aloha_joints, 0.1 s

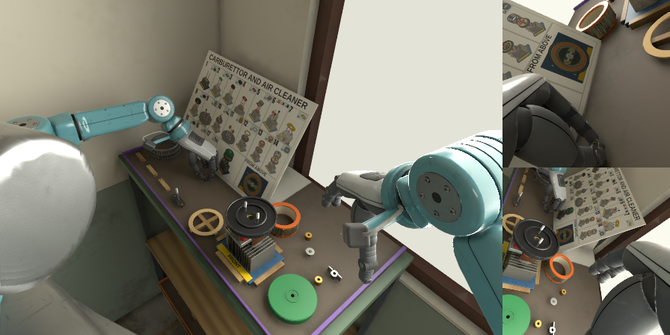R joints 139 80 -80 121 111 -88 16, 400 -304 265, 0 0 -100, 84 54 0, 96, tips 15 -18 120, 21 111 121, 4 111 123. L joints 99 22 -89 56 119 -60 -53, 650 80 26, 1 -7 -100, -22 97 -7, 0, tips 15 -35 124, 16 -56 126, 6 -44 69. Torso joints 197. Base. Camera 82 -282 620, 71 28 -64, 40 -92 4
[1.736, 0.388, -1.547, 0.973, 2.071, -1.045, -0.921, 0.00, 0.015, -0.035, 0.124, 0.016, -0.056, 0.126, 0.006, -0.044, 0.069, 2.430, 1.404, -1.400, 2.120, 1.946, -1.536, 0.273, 1.00, 0.015, -0.018, 0.120, 0.021, 0.111, 0.121, 0.004, 0.111, 0.123, 0.197, 0.000, 0.000, 0.000]

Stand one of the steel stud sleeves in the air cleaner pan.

[1.754, 0.399, -1.550, 1.025, 2.060, -1.036, -0.873, 0.00, 0.016, -0.047, 0.121, 0.018, -0.046, 0.122, 0.006, -0.044, 0.066, 2.431, 1.406, -1.399, 2.121, 1.947, -1.536, 0.272, 1.00, 0.015, -0.018, 0.120, 0.021, 0.111, 0.121, 0.004, 0.111, 0.122, 0.197, 0.000, 0.000, 0.000]
